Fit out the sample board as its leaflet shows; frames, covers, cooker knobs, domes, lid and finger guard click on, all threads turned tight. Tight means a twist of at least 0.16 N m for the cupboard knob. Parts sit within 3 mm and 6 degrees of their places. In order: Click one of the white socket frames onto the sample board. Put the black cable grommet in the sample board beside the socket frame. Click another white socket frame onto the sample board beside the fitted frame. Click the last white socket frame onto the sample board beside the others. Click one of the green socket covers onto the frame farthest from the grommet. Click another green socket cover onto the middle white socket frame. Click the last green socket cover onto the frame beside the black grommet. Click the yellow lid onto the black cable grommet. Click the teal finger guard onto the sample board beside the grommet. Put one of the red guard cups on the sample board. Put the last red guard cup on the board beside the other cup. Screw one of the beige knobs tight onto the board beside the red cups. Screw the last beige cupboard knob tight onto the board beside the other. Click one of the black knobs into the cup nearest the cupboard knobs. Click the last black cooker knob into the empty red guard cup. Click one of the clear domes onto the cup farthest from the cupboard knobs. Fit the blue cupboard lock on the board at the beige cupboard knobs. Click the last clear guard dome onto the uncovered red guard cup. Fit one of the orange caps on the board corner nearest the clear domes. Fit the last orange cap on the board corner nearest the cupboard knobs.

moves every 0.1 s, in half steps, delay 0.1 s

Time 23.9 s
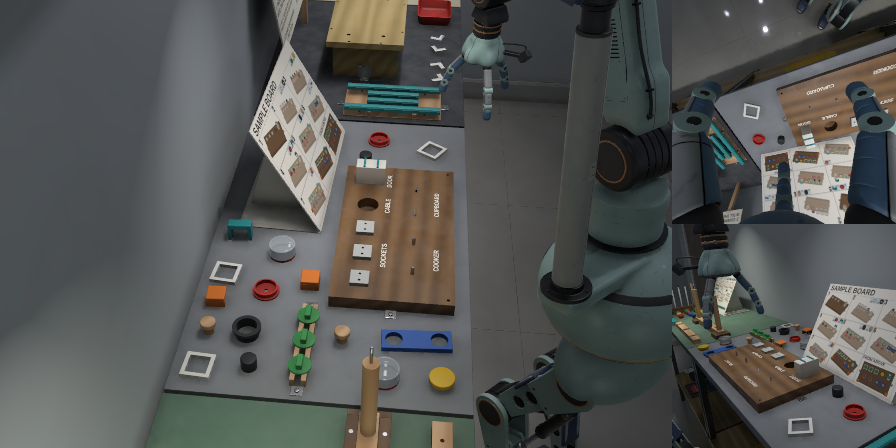C541 R584747638501600500418500443142t500418647i571541647m429541647e617633577

hold
B501501503
B502502511
B505504522
B507506533
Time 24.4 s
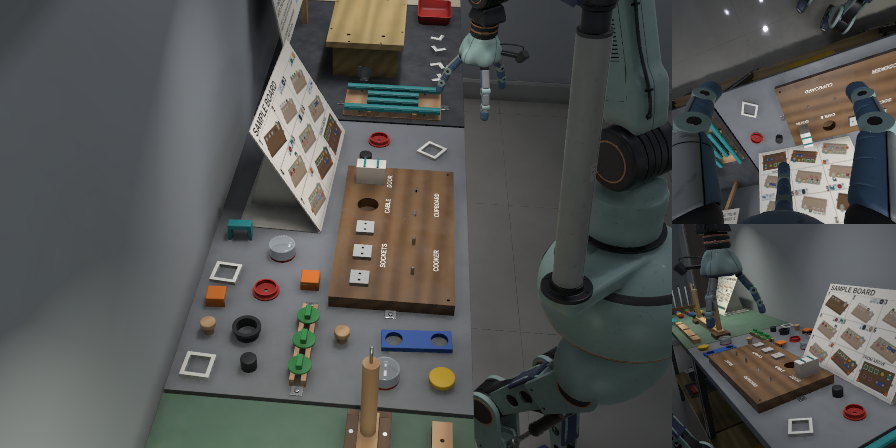C541 R581747638501600500419500441142t500418647i571541647m429541647e616633577

B509509543
B511511552
B513512560
B514513566
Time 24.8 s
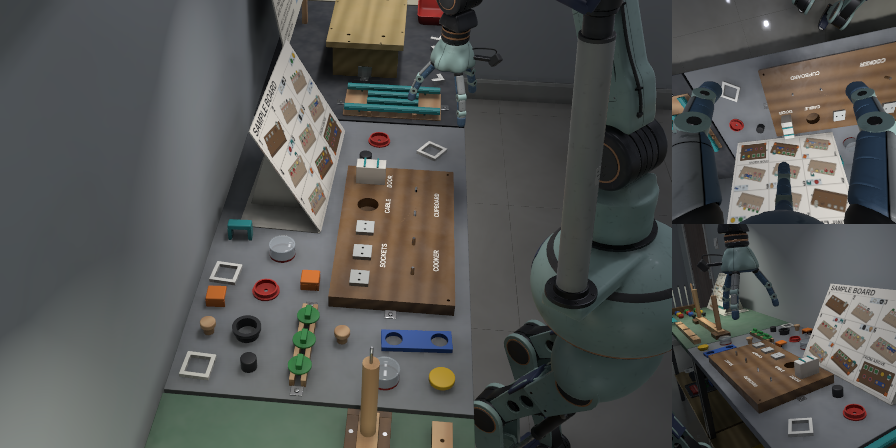C541 R563747630501600500428500431142t500418647i571541647m429541647e608633575

B515515572
B516516577
B517516578
B517517579
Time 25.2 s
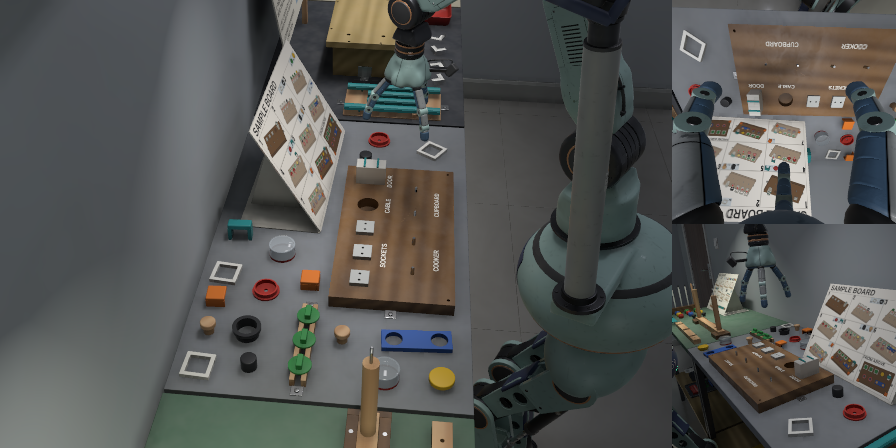C541 R541747617501600500443500418142t500418647i571541647m429541647e594633571

B516517579
B515516576
B515515572
B514513566
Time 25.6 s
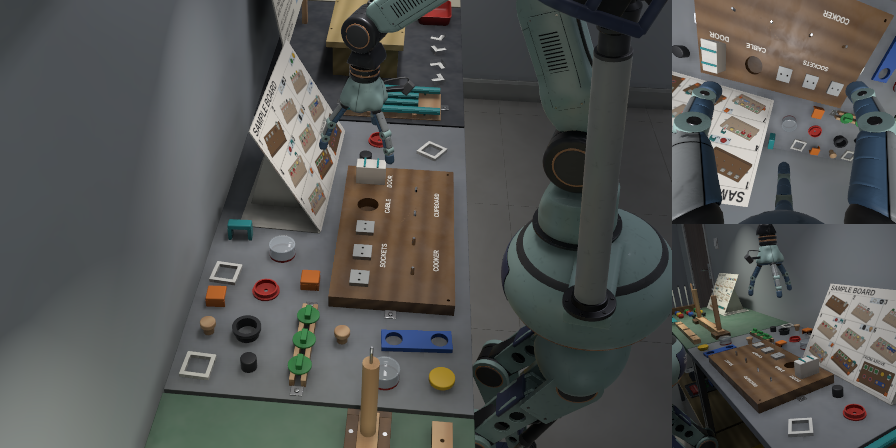C541 R518747595501600500464500407142t500418647i571541647m429541647e580634562

B513512560
B511510551
B509509543
B507507533
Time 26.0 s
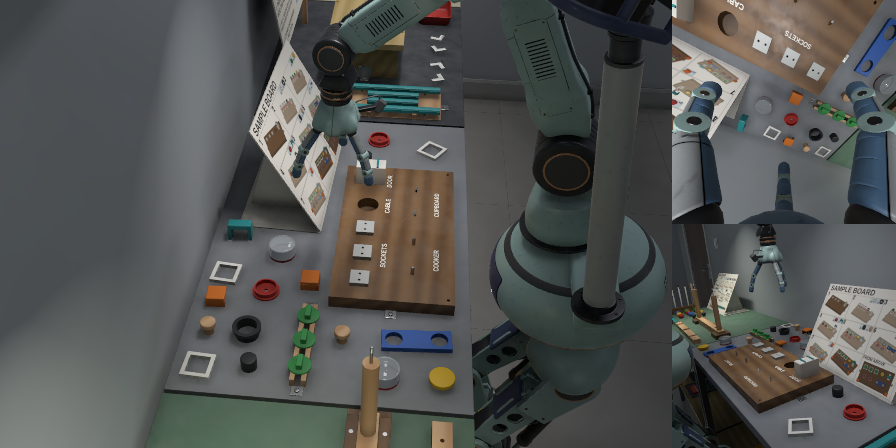C541 R503747572501600500483501401142t500418647i571541647m429541647e571634554

B505504523
B502502512
hold
hold
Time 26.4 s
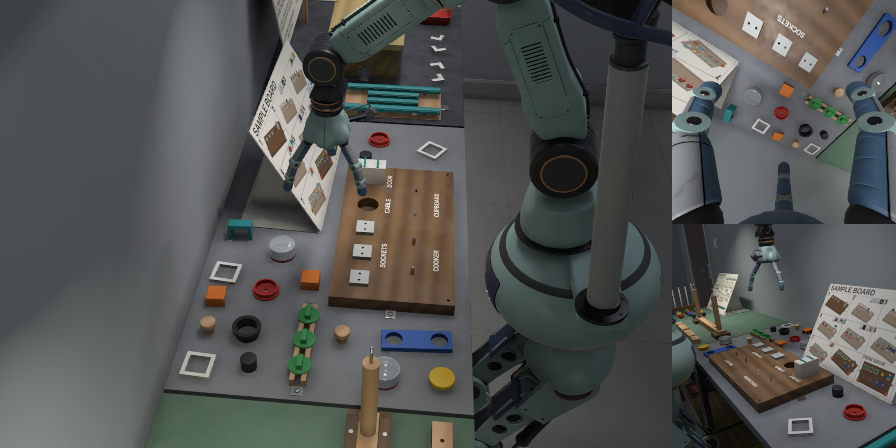C541 R499747565501600500489500401142t500418647i571541647m429541647e568633550

hold
hold
R500502500
R503514500e500514500
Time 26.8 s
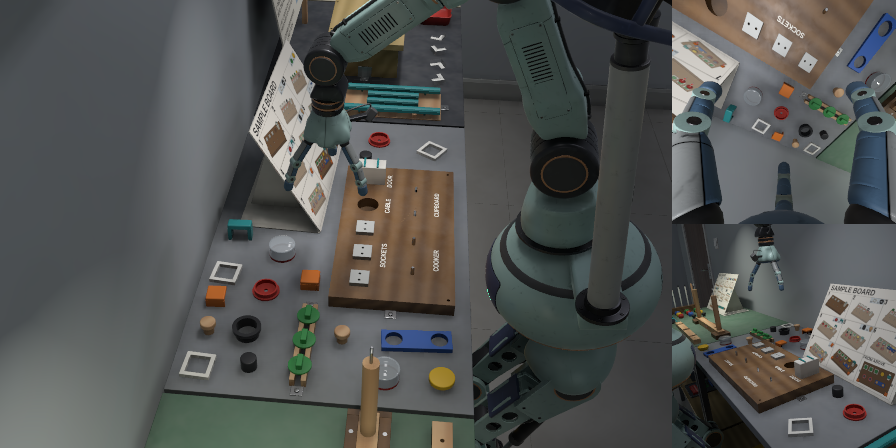C541 R500747565501600500489500401142t500418647i571541647m429541647e568633550

R503530500e503532500
R503536500e504544498
R500524500e507536498
Re504518498
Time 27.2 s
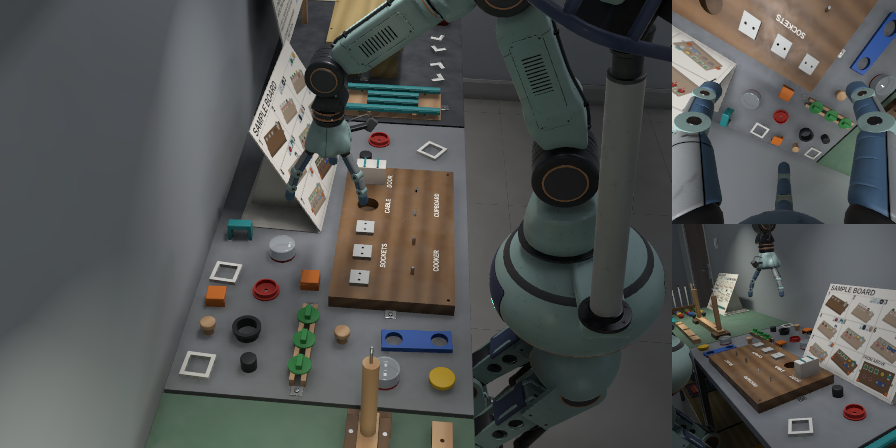C541 R500753565501600500489500401142t500418647i571541647m429541647e568639550

R494500501
hold
hold
hold
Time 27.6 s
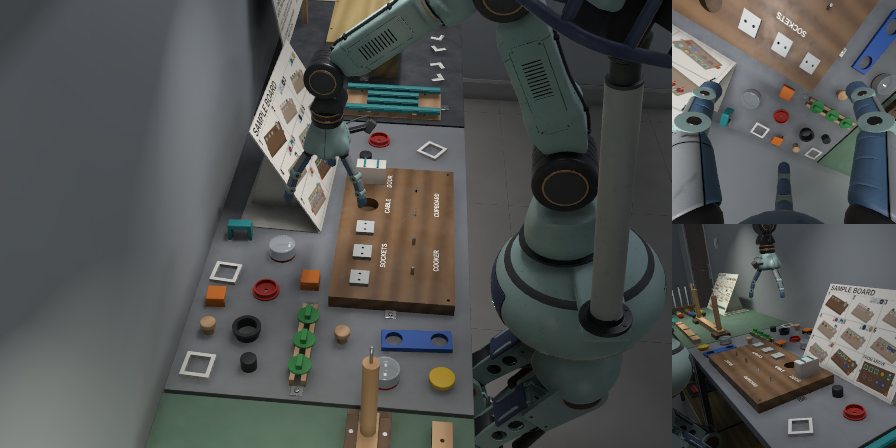C541 R499754565501600500489500401142t500418647i571541647m429541647e569641549

R498508519500508500500t500503500i497498500m503498500
R495518544500516500500t500512500i490494500m510494500
R494530578500530500500i490494500m510494500
R498538606500544500500t500510499i491495499m509495499
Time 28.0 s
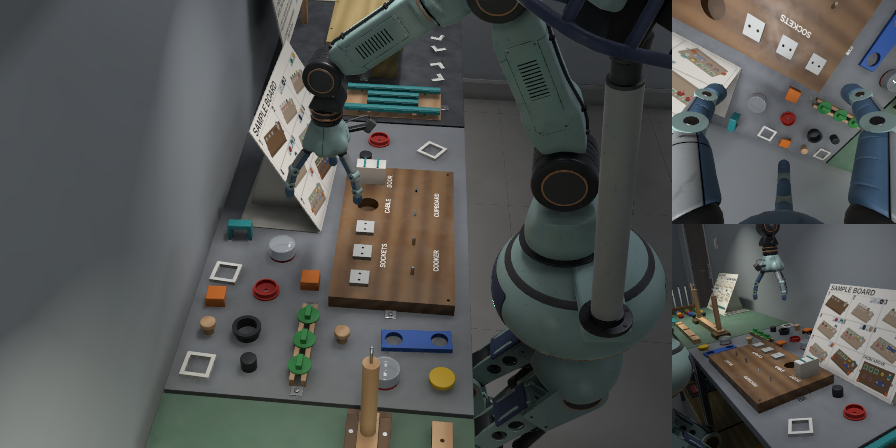C541 R499756572501600500480500402131t500426647i564537647m436537647e567642551

R506544622500552500500t500507500i491495500m509495500
R513544625502558501500t500505500i490495500m510495500
R522542624502562501500t500505500i490494500m510494500
R531540621503564500500t500506500i492495500m508495500
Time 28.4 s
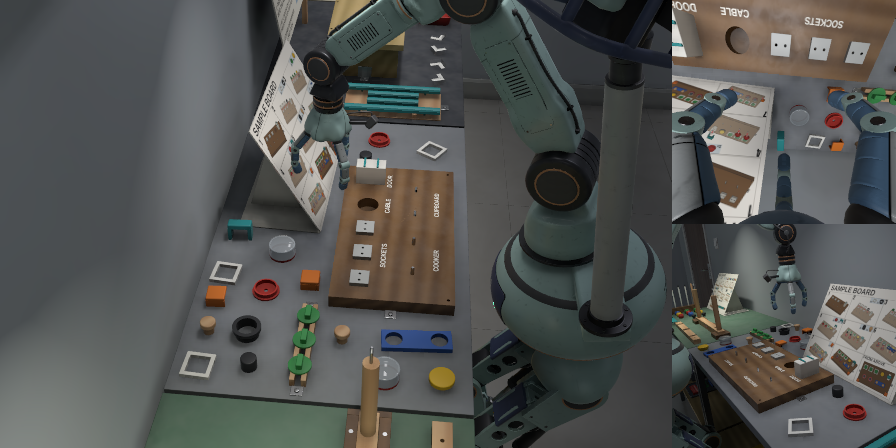C541 R500764594501600499448500415111t500435647i554531647m446531647e559648561

R537540621503566500500t500508500i496498500m504498500
R544540618502566501500t500508500i497499500m503499500
R550540616500566500500t500499500i495497500m505497500
R558540612501566498500t500509500i481489498m519489498
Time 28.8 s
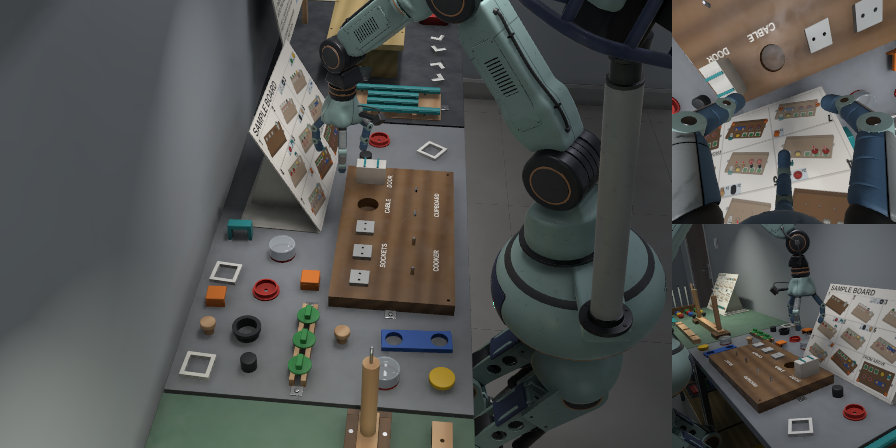C541 R509774623500600499411500455093t500444647i546527647m453527647e556655575

R564538608503564500500t500503500i501500500m500499500
R570538606503564500500i505503500m495503500
R577538601502562501500
R582538597500558500500
